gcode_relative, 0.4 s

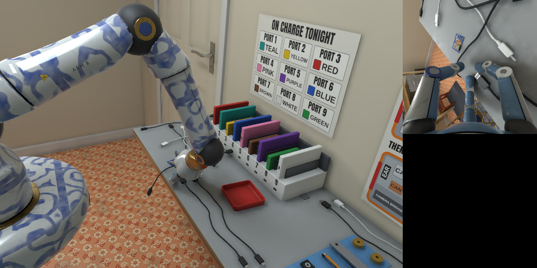R 517 167 800, -1 71 -71, 1 -71 -71, 24, tips 0 -20 147, 17 9 146, -17 10 146. Base. Camera 198 -558 1367, 42 77 -47, 89 -46 4

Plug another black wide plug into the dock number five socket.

G91 G1 X-0.2 Y-5.5 Z-0.5 A0.0 B0.0 C0.0 S26.0
M100 (index) 1.3 0.3 0.6
